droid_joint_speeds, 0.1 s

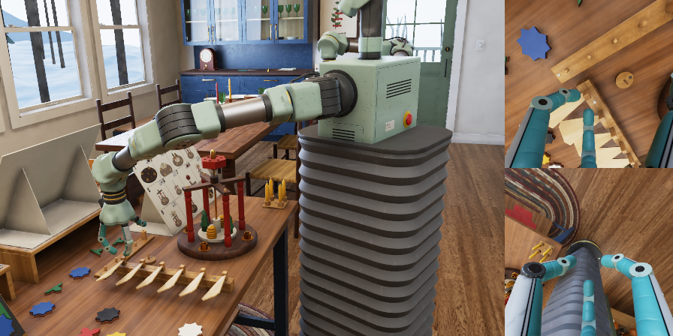R joints 114 69 -99 119 -117 120 -15, 389 -350 356, 0 0 -100, -90 -43 0, 44, tips 0 -30 146, 26 15 147, -26 15 147. L joints 82 67 -115 64 -94 68 -92, 453 586 79, 3 -4 -100, 40 -92 4, 92, tips 0 117 123, 20 -12 146, -19 -12 146. Torso joints 485. Base. Camera -618 1187 672, 65 -70 -30, -74 -67 -3

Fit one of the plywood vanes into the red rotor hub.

[0.00, 0.00, 0.00, 0.00, 0.00, 0.00, 0.00, 0.69, 0.000, 0.000, 0.000, 0.000, 0.000, 0.000, 0.000, 0.000, 0.000, -0.18, -0.07, 0.05, -0.14, 0.15, -0.10, -0.08, 0.34, 0.000, 0.000, 0.000, 0.000, 0.000, 0.000, 0.000, 0.000, 0.000, 0.000, 0.000, 0.000, 0.00]
